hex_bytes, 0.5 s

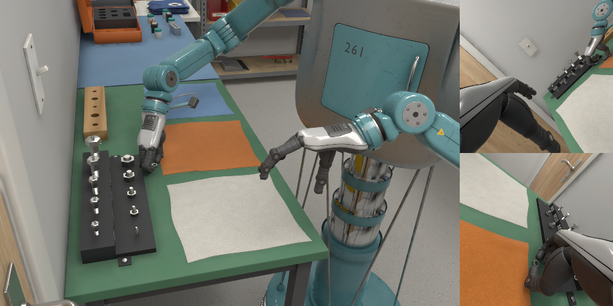R -166 614 896, 0 100 0, -26 0 -97, 8, tips 17 31 106, 18 63 107, 6 43 74. L 128 447 632, -41 91 -6, 90 42 15, 96, tips 15 12 123, 21 -106 124, 4 -106 125. Base. Camera 1430, 2 53 85, 100 -4 0

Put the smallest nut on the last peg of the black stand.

800800800800800800F9A8008248028087D2803800800800800800800800800800000800800800800800800800800800800800800
